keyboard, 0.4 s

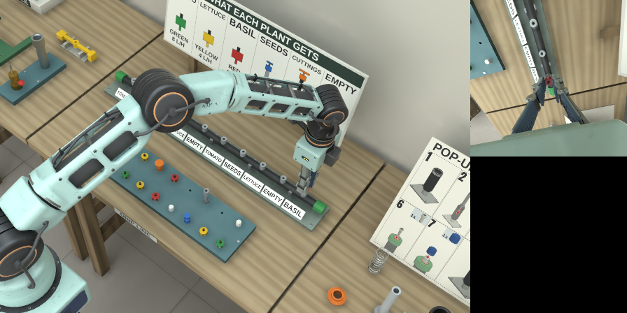R 236 1202 792, 0 100 -1, 61 1 79, 17. Base. Camera 1290, 5 81 58, 100 -6 0

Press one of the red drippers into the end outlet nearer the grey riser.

> f27 x17
